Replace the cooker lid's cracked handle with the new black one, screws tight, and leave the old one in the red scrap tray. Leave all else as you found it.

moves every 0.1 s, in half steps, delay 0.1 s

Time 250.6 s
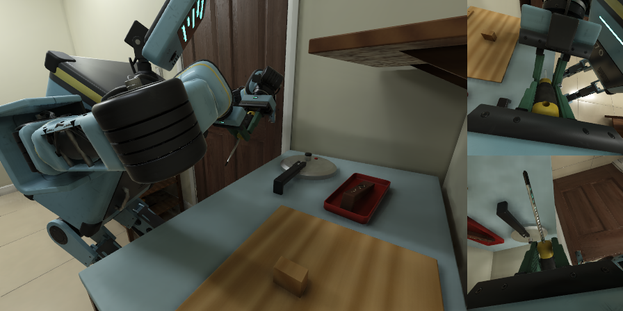C519 R508543414545572553424500565026e478511309 L508537415455570445424501565033e510520515

hold
hold
hold
L500500500501500502525
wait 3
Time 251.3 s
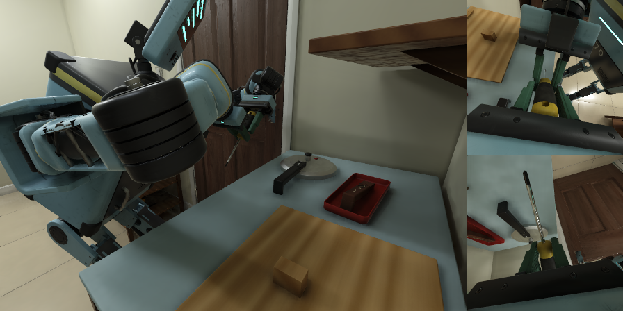C519 R508543414545572553424500565026e478511309 L508537415454570446424500565050e510520515

hold
hold
L501498502
L507488510
L517474521
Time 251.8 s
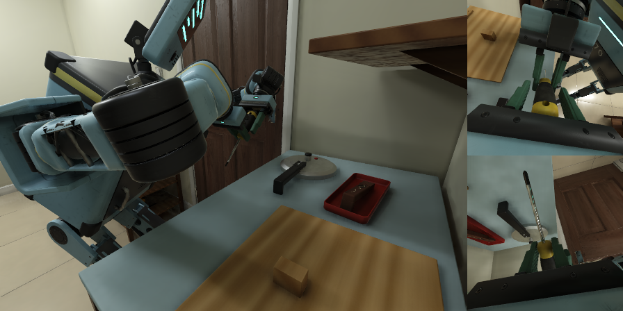C519 R508543414545572553424500565026e478511309 L508536416454570446424500565058e510520515

L527458531
L533448539e494474510
L536448540
R499500498501502502500 L531454536
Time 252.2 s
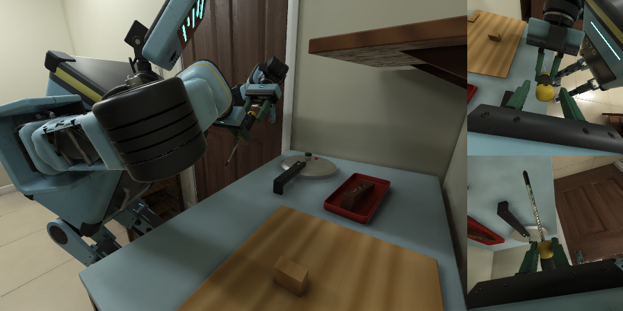C519 R508542414545572553424501565026e478511309 L514527423454570446424500565058e508517517

R497502486504510507500 L522466527
R496502470505520515500e487494482 L514478515
R492504453507530523500 L505488506502500499500
R488508441510538529500 L501496502
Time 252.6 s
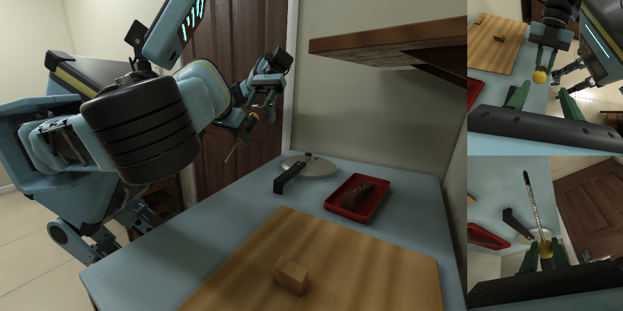C519 R507543410545574550431493572026e476511307 L519520428454570446424500565058e508514517

R488510432512544532500
R488508428511548535500
R486508427510550538500
R486508427512550537500e458502456
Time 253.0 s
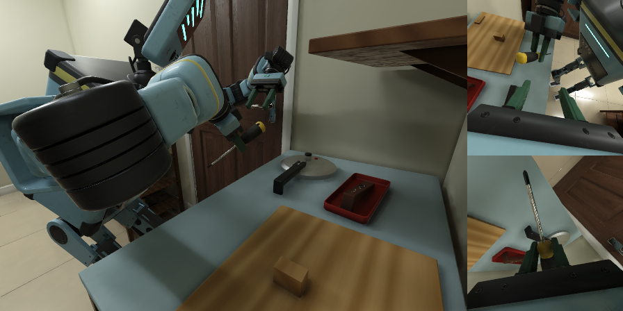C519 R504545395541581542464472589026e470512298 L519520428454571446424500565058e508514517

R486510427512550537500e455504455
R486510427511550535500e454506458
R489512429510550533500e455502464
R491516433507552532500
